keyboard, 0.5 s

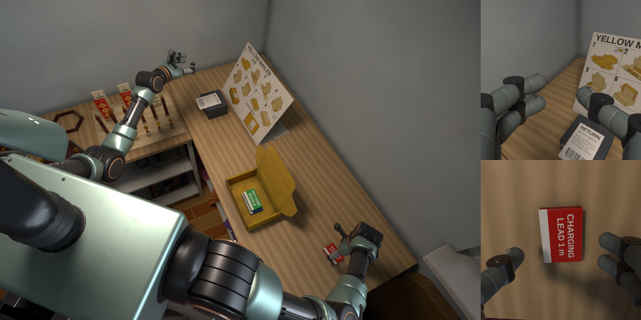R 414 1021 197, 0 100 0, 85 0 53, 69, tips 0 -44 146, 12 43 147, -12 43 147. L -187 726 881, 42 31 85, 87 14 -48, 28, tips 0 23 146, 12 -22 146, -12 -22 146. Base. Camera 1082, 3 86 50, 100 -4 0

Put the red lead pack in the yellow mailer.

R> f40 w1 x5 thumb 0 1 0 L> x1
